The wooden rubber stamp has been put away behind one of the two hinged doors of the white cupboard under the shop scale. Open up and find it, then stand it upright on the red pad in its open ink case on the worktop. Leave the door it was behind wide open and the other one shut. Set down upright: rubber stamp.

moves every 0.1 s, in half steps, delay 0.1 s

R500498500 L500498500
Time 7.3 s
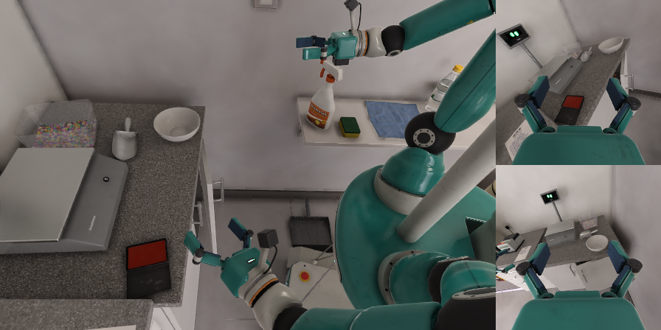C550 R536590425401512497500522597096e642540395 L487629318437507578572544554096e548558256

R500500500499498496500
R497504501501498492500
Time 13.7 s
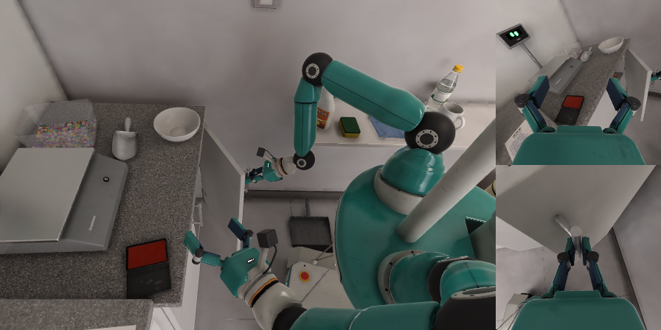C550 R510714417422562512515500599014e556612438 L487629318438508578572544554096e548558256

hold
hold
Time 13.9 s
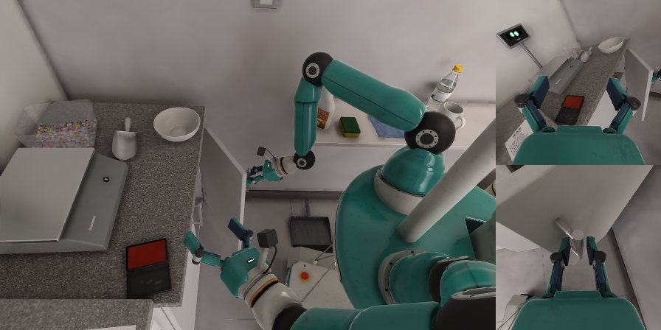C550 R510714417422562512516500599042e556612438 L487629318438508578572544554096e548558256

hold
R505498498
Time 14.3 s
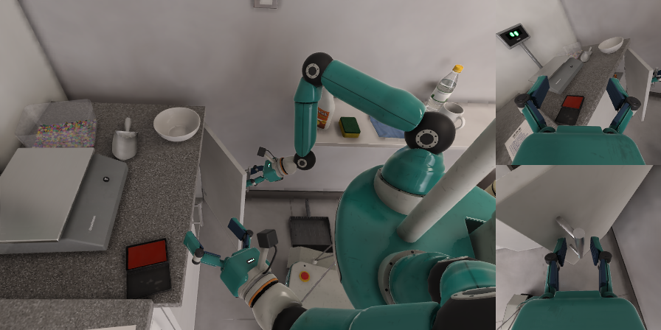C550 R512714417422562512516500599042e556612438 L487629318438508578572544554096e548558256

R544486477501508498500
R542490460502514494500
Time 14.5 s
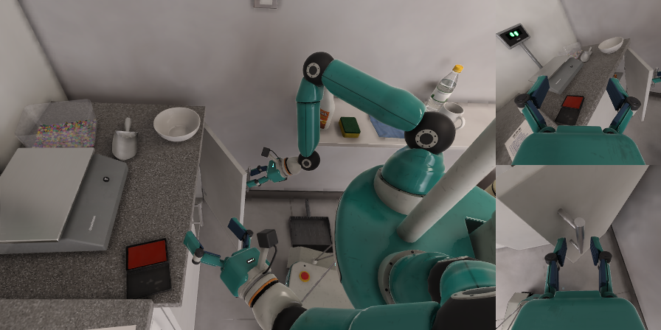C550 R515713416423562513517500599042e557612438 L487629318438508578572544554096e548558256

R519498441503522492500
R495504430503528491500
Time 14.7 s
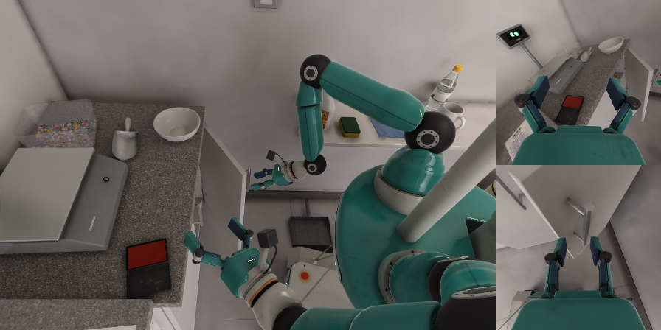C550 R519712411425564518523499597042e554612435 L487629318437508578572544554096e548558256

R477506426504532489500
R466506429505534491500
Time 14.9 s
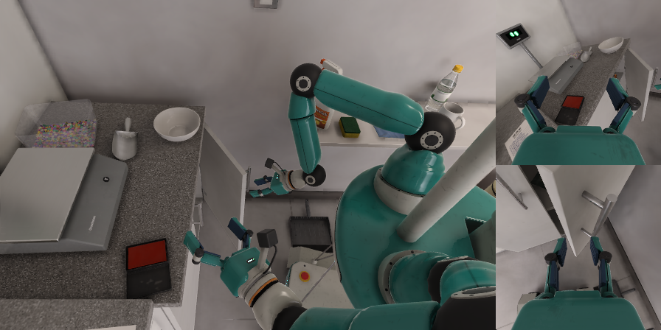C550 R516714401431567529536496593042e542611414 L487629318437508578572544554096e548558256

R456506433504534495500
R448504443503536497500
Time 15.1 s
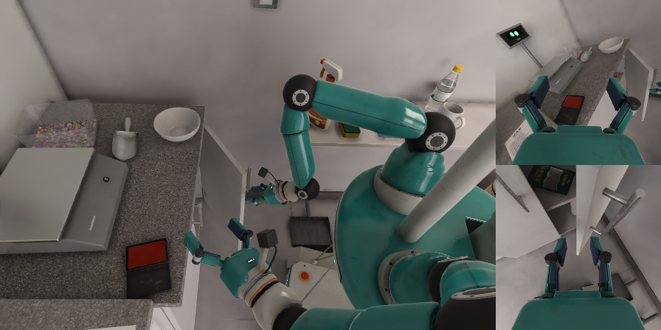C550 R513714395435567536544494589042e539610405 L487629318437508578572544554096e548558256

R442502460500536500500
R437502475499536502500
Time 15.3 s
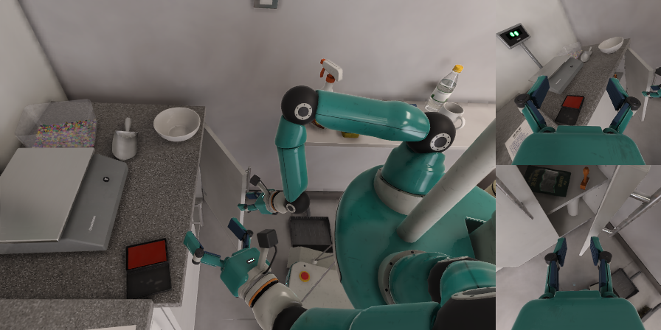C550 R505715389442567547559494581042e536608386 L487629318437508578572544554096e548558256

R434502496499536502500
R433500515501536504500
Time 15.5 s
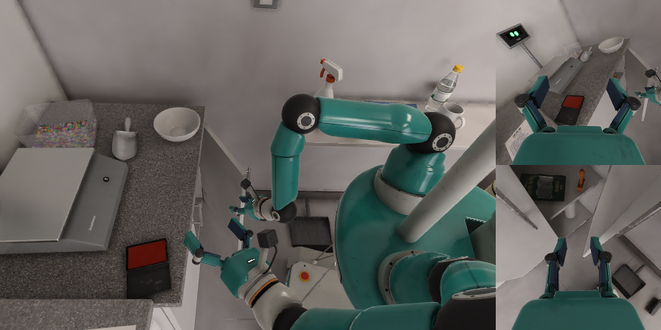C550 R500716388447567552566494575042e536608383 L487629318437508578572544554096e548558256

R437500533501536504500
R442498545501536504500
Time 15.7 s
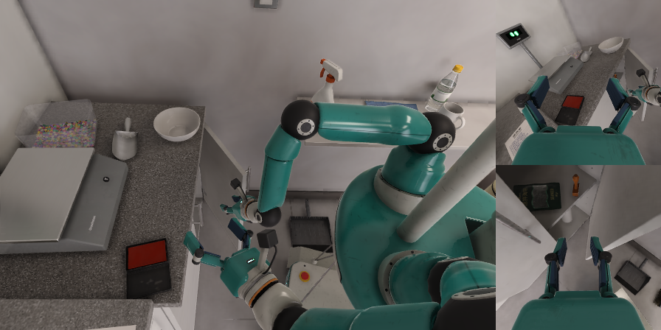C550 R493716390454566559576495565042e536611380 L487629318437508578572544554096e548558256

R448498556501536504500
R456500565500534506500
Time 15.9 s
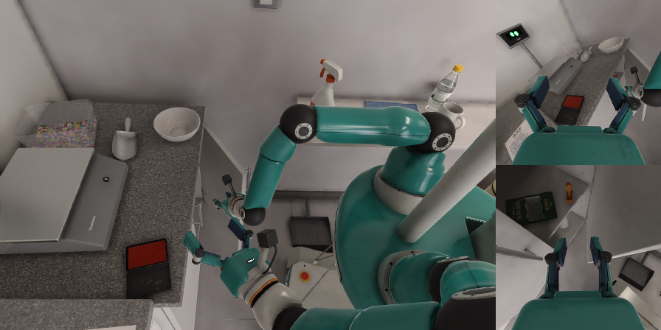C550 R487716395461565565584496554042e536614380 L487629318437508578572544554096e548558256

R465500570500532506500
R473498569499530504500
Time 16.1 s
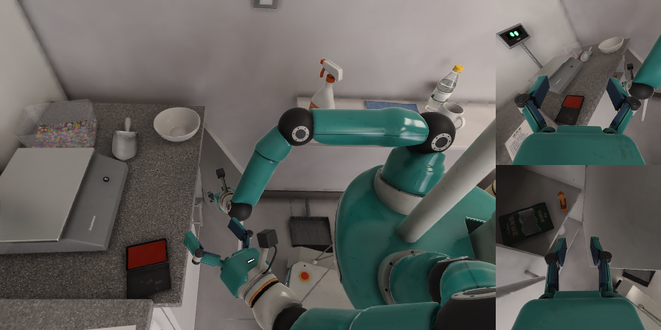C550 R482716403468565569590498543042e535618382 L487629318437508578572544554096e548558256

R483496553499522502500
R490496535501514503500
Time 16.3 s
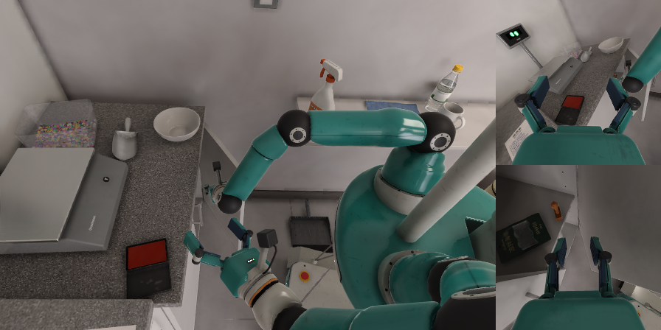C550 R479717411477565572595499532042e535623386 L487629318438508578572544554096e548558256

R497496516
R499498504
